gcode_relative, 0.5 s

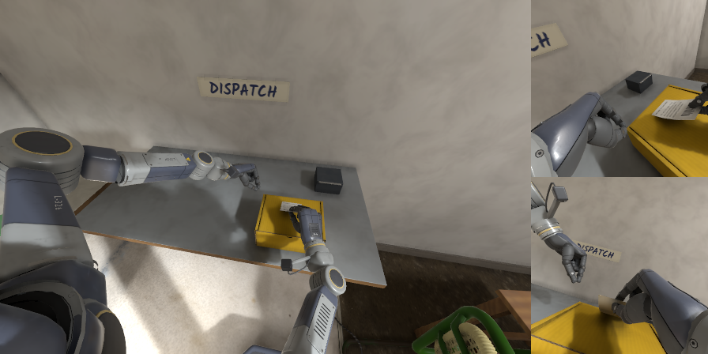R 529 -3 161, 73 46 -51, 60 -6 80, 0, tips 17 41 123, 17 52 125, 6 45 63, -10 43 56, -22 42 51. L 611 137 176, 2 -42 -91, -89 41 -20, 0, tips 15 -40 124, 17 -51 125, 7 -44 68, -10 -41 60, -21 -41 54. Base. Head 10 42. Camera 116 16 687, 73 13 -67, 17 -98 0

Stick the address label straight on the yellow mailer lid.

T1 G91 G1 X-1.9 Y-0.3 Z-3.9 A-0.2 B0.5 C0.4 S0.0
